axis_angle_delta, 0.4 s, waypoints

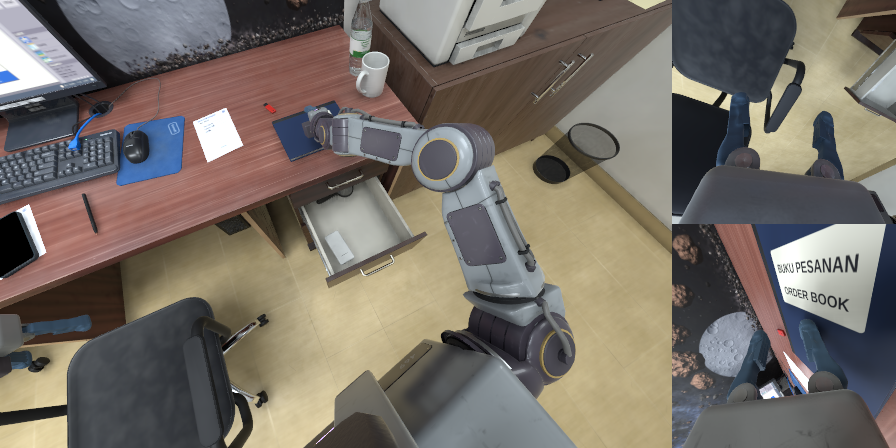R 668 -279 795, 86 -15 -48, -48 9 -87, 34. L 435 345 884, 0 0 -100, 0 -100 0, 72. Base. Camera 208 -34 1272, 31 -22 -93, -58 -81 0

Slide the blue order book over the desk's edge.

right position: -8.7 1.7 -0.8; rotation: -0.02 1.00 0.00 0.8; gripper: 3.6
left position: -0.3 0.1 -0.1; rotation: 0.55 0.84 0.02 0.1
base: 0.0 0.0 0.0
